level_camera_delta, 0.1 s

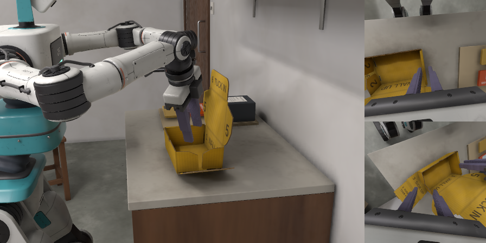R 21 352 1025, 16 91 38, 39 -41 82, 52. L 1 403 1281, -2 100 7, -19 -8 98, 22. Base. Camera 1337, -1 31 95, 100 2 0

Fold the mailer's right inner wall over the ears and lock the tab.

R519512456487481501500 L498506507509500501500 B500500500
